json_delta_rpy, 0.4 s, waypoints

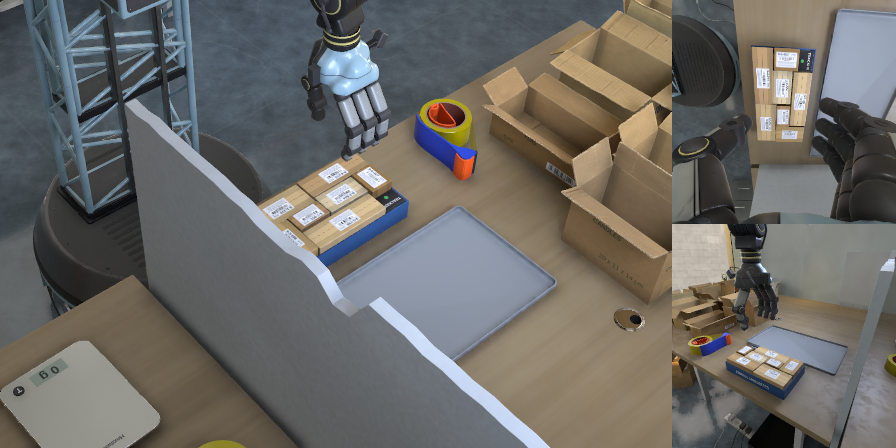R 648 8 232, 3 0 -100, 100 0 3, 86, tips 0 -56 176, 30 54 178, 0 54 179, -30 54 178. Base. Camera 1669 -936 1448, -51 47 -72, 65 76 4

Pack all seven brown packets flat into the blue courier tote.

{"done": true}
